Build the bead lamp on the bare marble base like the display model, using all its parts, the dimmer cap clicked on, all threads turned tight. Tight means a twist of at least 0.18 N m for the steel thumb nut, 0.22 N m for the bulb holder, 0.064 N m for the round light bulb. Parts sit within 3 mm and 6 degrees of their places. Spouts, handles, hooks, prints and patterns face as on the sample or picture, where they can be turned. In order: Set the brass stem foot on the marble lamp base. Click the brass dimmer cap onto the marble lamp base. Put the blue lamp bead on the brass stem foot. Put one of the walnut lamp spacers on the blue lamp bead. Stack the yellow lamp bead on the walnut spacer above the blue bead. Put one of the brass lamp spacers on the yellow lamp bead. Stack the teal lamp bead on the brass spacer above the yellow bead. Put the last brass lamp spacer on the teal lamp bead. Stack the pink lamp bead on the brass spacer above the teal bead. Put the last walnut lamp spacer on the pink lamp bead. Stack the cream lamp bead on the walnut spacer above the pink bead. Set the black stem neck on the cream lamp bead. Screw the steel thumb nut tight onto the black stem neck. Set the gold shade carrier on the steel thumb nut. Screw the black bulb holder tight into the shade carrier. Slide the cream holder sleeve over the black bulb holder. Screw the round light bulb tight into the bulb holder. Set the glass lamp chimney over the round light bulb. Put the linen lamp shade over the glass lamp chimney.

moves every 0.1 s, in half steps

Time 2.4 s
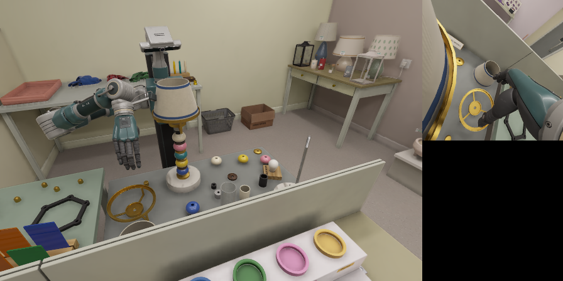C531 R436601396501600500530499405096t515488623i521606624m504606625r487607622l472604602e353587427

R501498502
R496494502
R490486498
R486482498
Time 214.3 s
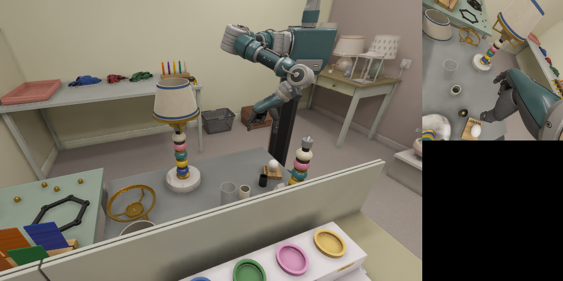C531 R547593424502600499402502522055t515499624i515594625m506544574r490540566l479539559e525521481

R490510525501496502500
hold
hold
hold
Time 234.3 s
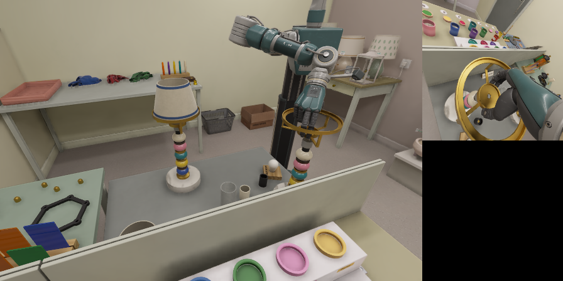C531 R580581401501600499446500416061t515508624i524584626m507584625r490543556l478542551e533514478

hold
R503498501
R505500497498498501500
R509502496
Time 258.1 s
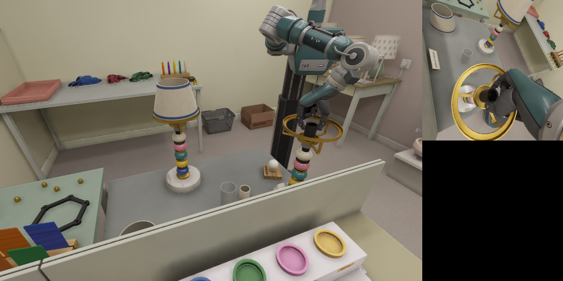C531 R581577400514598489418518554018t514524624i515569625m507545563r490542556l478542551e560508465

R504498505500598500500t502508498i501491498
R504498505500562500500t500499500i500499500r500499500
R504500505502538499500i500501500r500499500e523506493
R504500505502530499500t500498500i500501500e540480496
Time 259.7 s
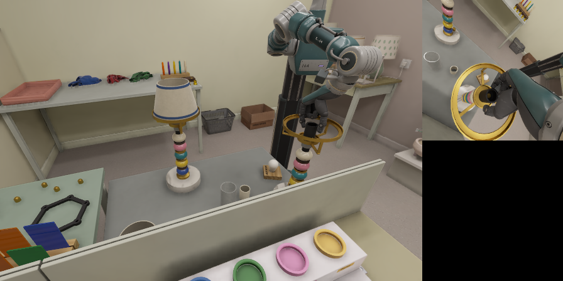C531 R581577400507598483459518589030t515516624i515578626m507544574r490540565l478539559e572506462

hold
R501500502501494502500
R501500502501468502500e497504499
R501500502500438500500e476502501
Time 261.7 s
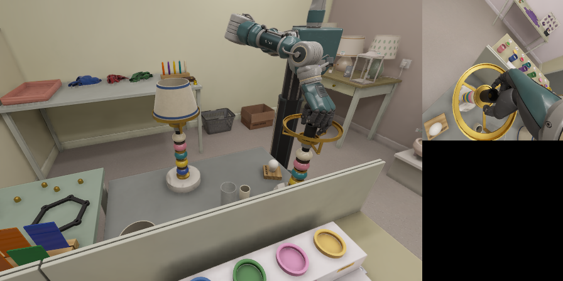C531 R582577400491599513554516417030t515516624i515578626m507544574r490540566l479539559e529512482

R504498505500404500500
R503502505500398500500e516548474
R504500505500390500500
R504500505500384500500e550532457
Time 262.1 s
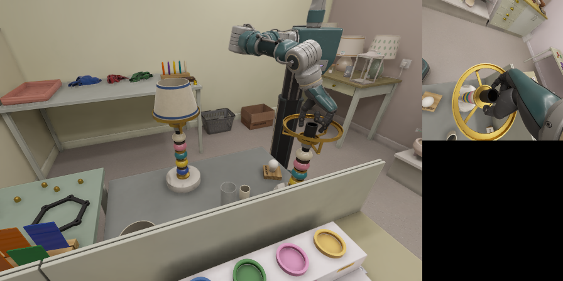C531 R582577400484599503596516475030t515516624i515578626m507544574r490540566l479539559e532521477

R504500507500382500500
R501498506500380500500
R501500506501380502500e589514450
R500500504499378503500
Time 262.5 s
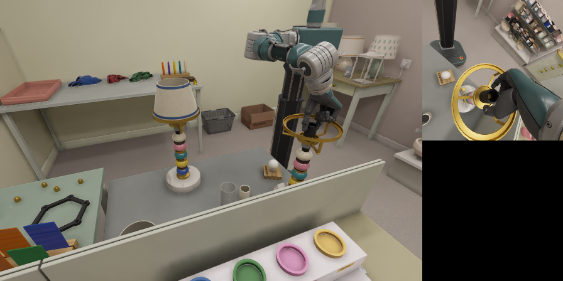C531 R582577400486599491587516546030t515516624i515578626m507544574r490540566l479539559e546525467

R500498504499378503500
R498498505501380502500e583494470
R498498505501380502500t500501500i500499500
R497496504499392503500t500506500i500493500
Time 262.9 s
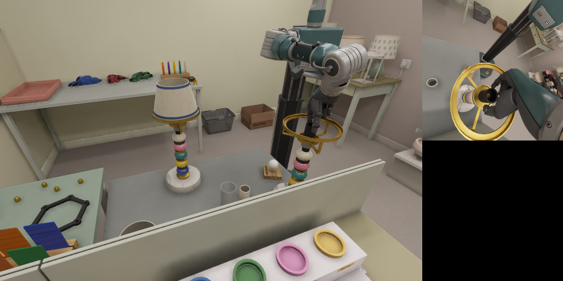C531 R582577400499598483512517598029t515516624i515577626m507544574r490540566l479539559e561524461

R497498504499410503500t500512500i500487500
R498498501499440503500t500512500i500487500
R501498502499472503500t500511500i500493500
Rt500504499i501493498
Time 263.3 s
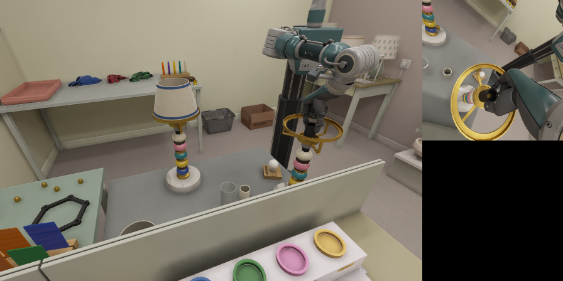C531 R582577400504598483477518596019t515523626i514570627m507544574r490540566l479539559e562523461

Rt500510497i502486496m500500497r500500498l500501498
Rt500516495i503480494r500500497l501500497
Rm500500497l501501497
R501498502500506500500t500519495i503479494m500500497r500500497l501501498
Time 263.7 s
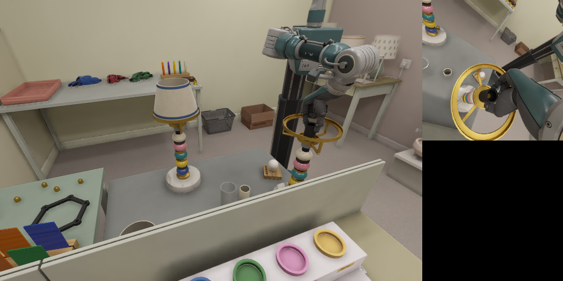C531 R581577400504598483477518596018t515523624i515569626m507544571r490540563l479540556e562523461

R504498503500532500500m500500497r500500497l501500498
R504498503500560500500m500500497l500500498e506506499
R505498502497590499500t502518496m500500497r500500497l500500498
R505498502498610501500
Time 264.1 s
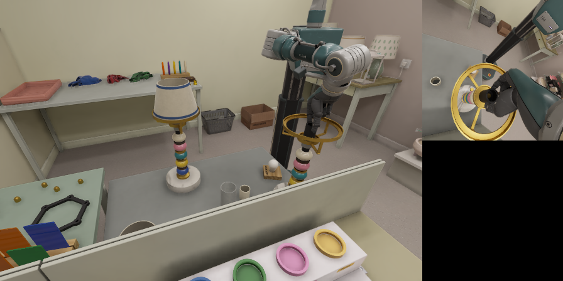C531 R582577400496598483525518595018t514523624i514569626m507544567r491540559l479540554e562524461

R505500502497618499500m500500497r500501497l500501498e445510516
R504500500499620498500
R503498501497620499500e418496533
R503500501498620501500m500501498r499501499l500501498
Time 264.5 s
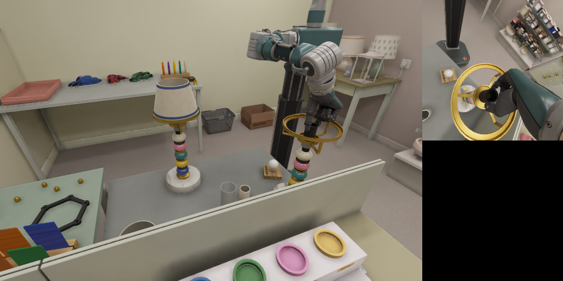C531 R582577400485598492588517544018t514523624i514569626m507544564r491541557l479541552e548525466

R503498501498620501500
R502498499497620499500e424486550
R502498499497618499500t504519495r500501499
R500500500497616499500e450466544
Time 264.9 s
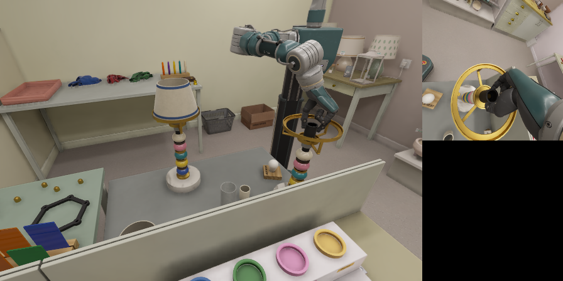C531 R582577400485599506592516463019t513523624i514568626m507545563r490542556l478542551e533522476

R501500502497608499500
R501498502498600501500
R501500502498596501500e499450516
R502498504498596501500
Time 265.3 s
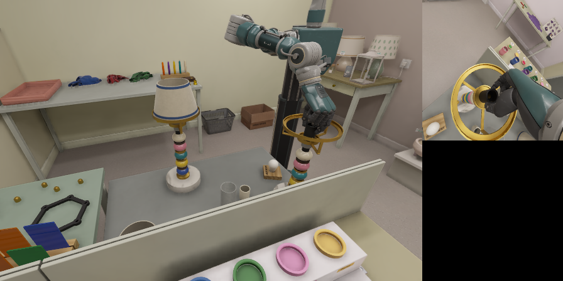C531 R582577399492599513552515416018t514523624i514569626m507545563r490542556l478542551e529513481

R500498504501596502500
R500500504501598502500
R500498504501602502500e533478481
R501498506499608503500
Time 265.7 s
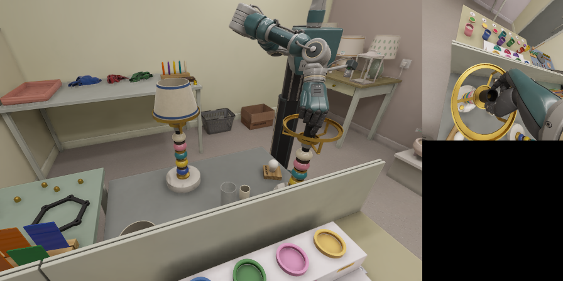C531 R581577399505599515477516404018t514523624i514569626m507545563r490542556l478542551e534505480

R501500506501614502500
R501500506501618502500e569484459
R503500505501620502500
R504498507501620502500
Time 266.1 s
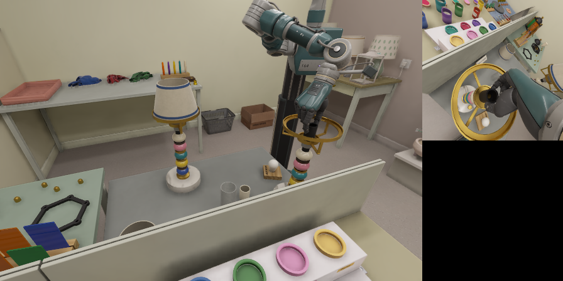C531 R581577400516599506413517454018t514523624i514569626m507545563r490542556l478542551e545502473

R504498507503620501500e571514458
R504498507503620501500e570520461
R505498506501620502500e563530465
R505498506500620500500e555540466
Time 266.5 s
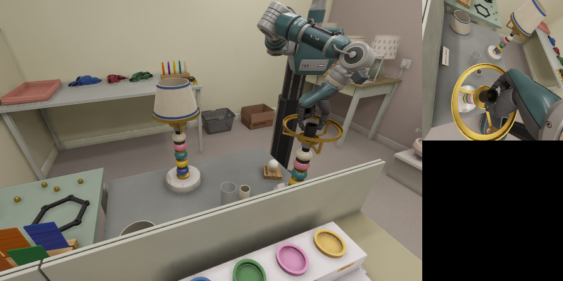C531 R581577400515598492408517535018t514523624i514569626m507545563r490542556l478542551e558505466

R505500506500618500500t503516496i503481495e547542473
R504498505502596499500t501507499i501491499
R504498505502564499500t500499500i500501500
R504500505500542500500i500501500e525504492
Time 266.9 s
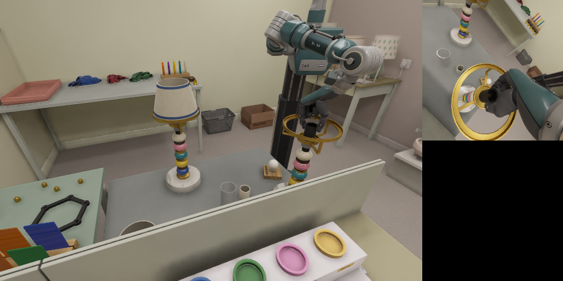C531 R581577400509598485445517581020t513522624i514571626m507545563r490542556l478542551e565512462

R504502505500536500500t500498500i500501500e547474499
R504498503500526500500t500498500i500502500e547474499
Rt500496500i500504500
Rt501493500i501509499m500499505r500500503l500498504
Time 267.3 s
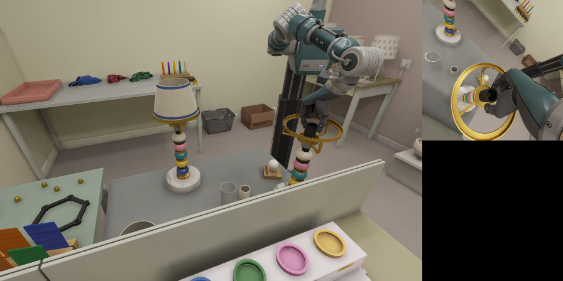C531 R582577400507598484457517589025t513519624i514574626m507545563r490542556l478542551e572507462

Rt502496500i501506499m500498507r500499504l500499503
Rm500498508r500498507l501498506
Ri500499500m499500506r500499504l500499503
R504498503500492500500i500499500m499501504r500500504l500500502
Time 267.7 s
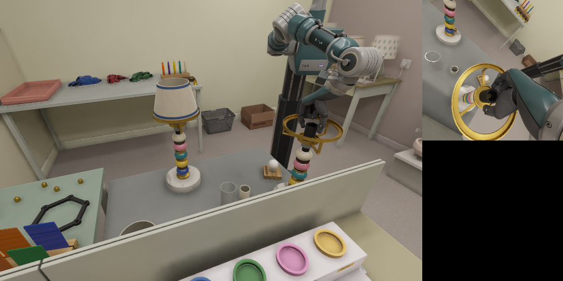C531 R581578400507598484457517589030t515516624i515578625m506543572r490541562l478539556e571507462

R502498504500466500500r500500502l500500502e487502502
R501498502500436500500m500500502r500500502e468504507
R498498501498408501500r500500502e447506510
R500498500498390501500r500500502l500500502
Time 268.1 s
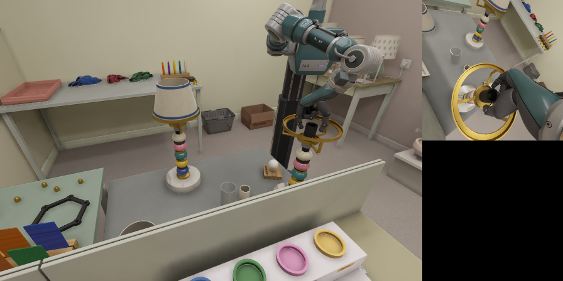C531 R581578400513598488425517564030t515516624i515578625m506543574r490541565l478539558e565507464

R502498499500382500500r500499501
R504498498500380500500r500499501
R504498498500380500500e434494528
R504498498500380500500l501500500
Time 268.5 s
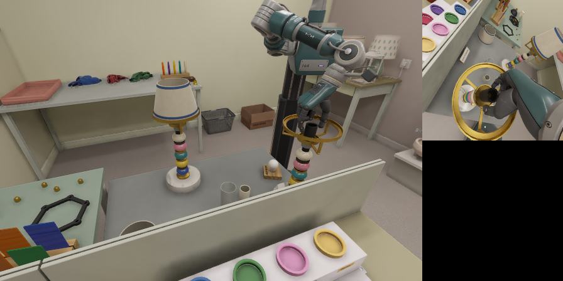C531 R582577400517599502403517485030t515516624i515578625m506543574r490540566l478539559e553503469

R504498498498380501500
R504498500498380501500e434504537
R505500502500382500500
R505500502500384500500
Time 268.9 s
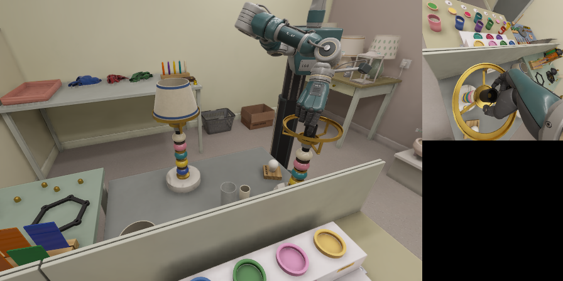C531 R582577400508599514456516412030t515516624i515578625m506543574r490540566l479540559e539504477

R505500502500388500500e447530528
R505500502500394500500
R505500502500398500500
R504500503500402500500e478540506
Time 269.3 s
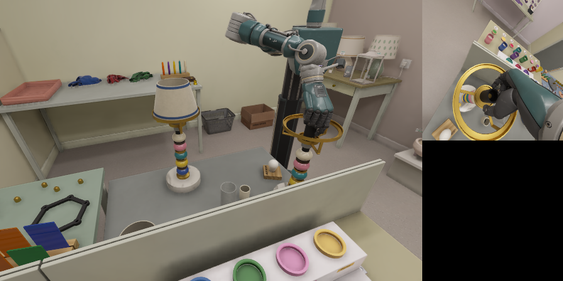C531 R582577400495599515528516405030t515516624i515578625m506543574r490540566l479540559e529511481

R502500504500404500500e490534498
R504498505500406500500
R504500505500406500500
R503500505500400500500e521542474
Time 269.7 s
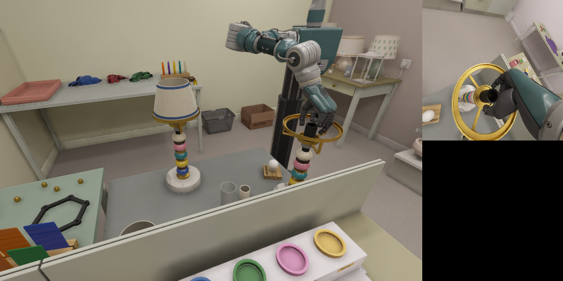C531 R582577400486599509581516443030t515516624i515578625m506543574r490540566l479540559e529519480

R503500505500392500500
R504498505500384500500e556528455
R504500507500380500500
R503498505500380500500
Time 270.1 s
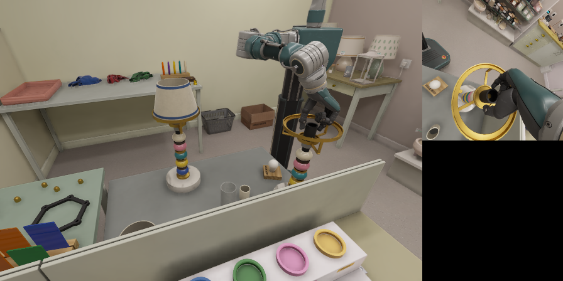C531 R582577400484599497598516510030t515516624i515578625m506543574r490540566l479540559e539525471

R501500506500380500500e591506449
R498500505499378503500
R498496505499378503500
R498498505499380503500
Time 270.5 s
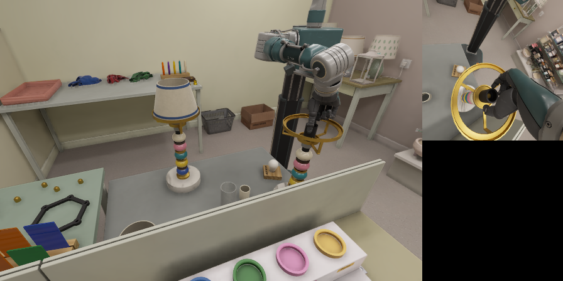C531 R582577400493599484547517586030t515516624i515578625m506543574r490540566l479540559e555526463

R497498504499380503500t500501500i500499500e561494479
R497498504500394504500t500507500i500493500
R499498503500412504500t500512500i500488500
R499498503499444503500t500512500i500488500
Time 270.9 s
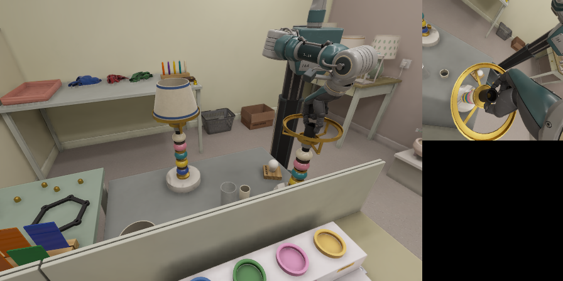C531 R582578400503598483486518597021t515521625i515572625m506543574r490540566l479540559e562524461

Rt500511500i500489500
R501498502500494500500t500504499i501495499m500500499r500500499
Rt500510497i502489497m500500497r500500497l500500498
Rt501516495i503482494
